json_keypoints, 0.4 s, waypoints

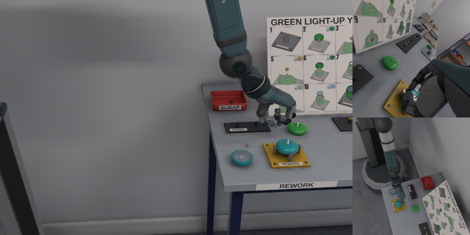R 655 -37 70, 5 0 -100, 99 -9 5, 1, tips 17 34 106, 18 56 108, 7 45 63. Camera 263 -808 627, 14 83 -53, 98 -17 -2
{"arm": {"points": [648.3, -36.6, 189.9, 644.1, -35.7, 69.5, 665.1, -37.6, 70.6], "thumb": [17.4, 34.3, 106.4], "index": [18.5, 56.1, 108.4], "middle": [6.5, 44.8, 62.8]}}

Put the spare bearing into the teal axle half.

{"arm": {"points": [668.4, -76.6, 190.1, 664.7, -75.9, 69.7, 684.4, -78.8, 70.7], "thumb": [18.0, 36.8, 105.4], "index": [19.4, 53.1, 107.4], "middle": [6.5, 44.3, 64.8]}}
